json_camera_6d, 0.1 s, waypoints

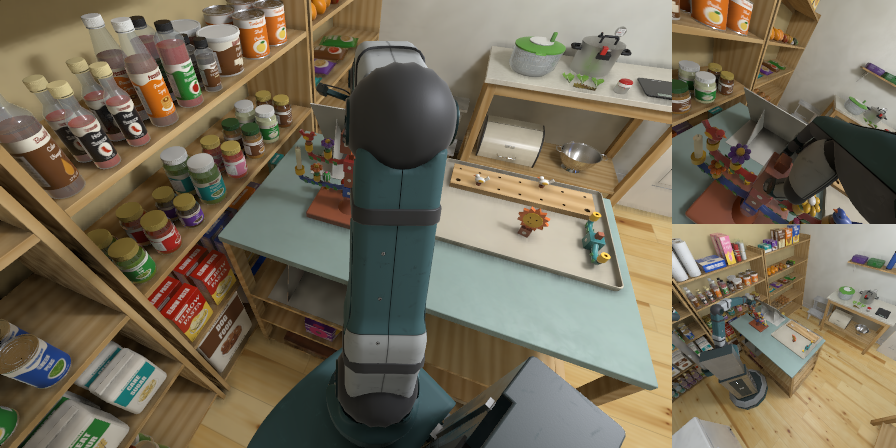R 35 -240 822, -24 58 78, 34 -70 63, 18, tips 16 23 124, 15 68 125, 7 44 64. Base. Head -40 49. Camera 776, 0 -66 -75
{"arm": {"position": [0.035, -0.240, 0.822], "rotation": [-0.909, -0.415, 0.025, 0.337, -0.700, 0.629], "gripper": 0.018, "thumb": [0.016, 0.023, 0.124], "index": [0.015, 0.068, 0.125], "middle": [0.007, 0.044, 0.064]}, "base": [0.000, 0.000, 0.000], "head": [-0.700, 0.850]}

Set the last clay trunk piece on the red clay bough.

{"arm": {"position": [0.044, -0.248, 0.825], "rotation": [-0.913, -0.409, 0.019, 0.329, -0.705, 0.628], "gripper": 0.003, "thumb": [0.015, 0.031, 0.123], "index": [0.016, 0.060, 0.124], "middle": [0.007, 0.044, 0.064]}, "base": [-0.001, 0.000, 0.001], "head": [-0.700, 0.850]}
